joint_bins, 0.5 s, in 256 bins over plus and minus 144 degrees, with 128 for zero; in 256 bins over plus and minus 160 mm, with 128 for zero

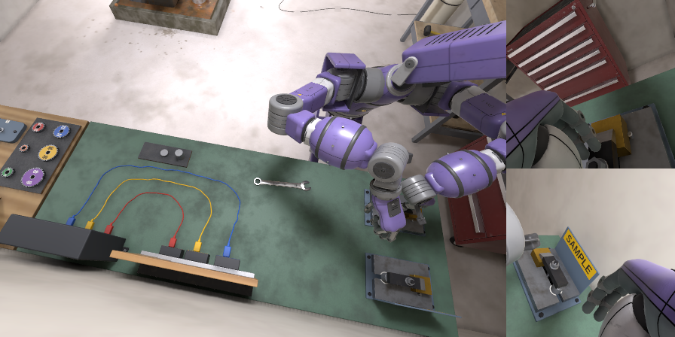R joints 144 48 -88 100 -89 73 -150, 560 -139 243, 0 0 -100, 90 43 0, 48, tips 15 15 124, 24 78 126, 6 78 125, -10 40 66. L joints 148 9 -121 92 113 -102 172, 473 77 89, 0 0 -100, 21 -98 0, 28, tips 15 -25 124, 24 -69 125, 6 -68 125, -10 -40 66. Torso joints 360. Base. Camera 694 -506 878, -40 3 -91, -2 100 4

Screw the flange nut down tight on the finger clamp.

128 128 128 128 128 128 128 127 128 128 128 128 128 128 128 128 128 128 128 128 129 127 127 129 129 129 127 45 128 128 129 128 132 128 128 133 128 128 128 127 128 128 128 128
